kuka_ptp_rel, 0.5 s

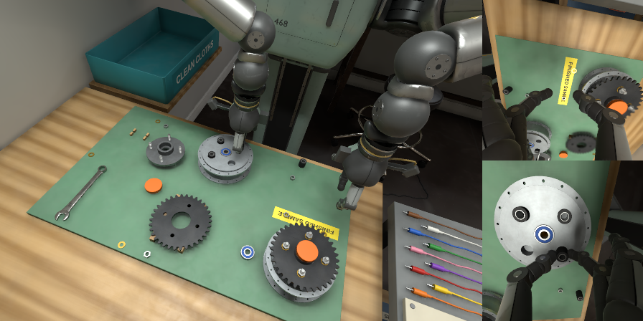R joints 113 17 -118 128 -60 8 12, 357 -62 80, -5 -1 -100, -99 -10 5, 14, tips 0 -17 144, 23 78 145, 0 14 147, -23 79 145. L joints 124 40 -125 119 -67 16 -10, 464 209 144, -1 0 -100, 100 9 -1, 32, tips 0 26 145, 23 -103 129, 0 -24 146, -23 -100 132. Torso joints 693. Base. Camera 869 65 626, -64 -15 -76, -34 94 10

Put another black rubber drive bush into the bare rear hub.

R: PTP_REL {A1 0.13, A2 0.13, A3 0.06, A4 0.08, A5 -0.05, A6 0.13, A7 -0.03}
R: GRIP(17.9)
R: SET_thumb({thumb_x 0.0, thumb_y -12.4, thumb_z 2.8})
R: SET_middle({middle_x 0.0, middle_y 18.4, middle_z 5.8})
L: GRIP(31.7)
